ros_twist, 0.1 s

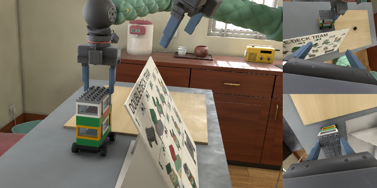R 955 120 167, 0 0 -100, -94 33 0, 63. L 789 306 349, 26 -43 -87, -67 -73 16, 110. Base. Camera 997 1032 440, -17 -94 -30, -99 16 5

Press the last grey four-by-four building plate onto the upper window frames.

right_twist: {linear: {x: 0.000, y: 0.000, z: 0.000}, angular: {x: 0.00, y: 0.00, z: 0.00}}
right_gripper: {position: 0.074}
left_twist: {linear: {x: 0.000, y: 0.000, z: 0.000}, angular: {x: 0.00, y: 0.00, z: 0.00}}
left_gripper: {position: 0.110}
cmd_vel: {linear: {x: 0.000, y: 0.000}, angular: {z: 0.00}}
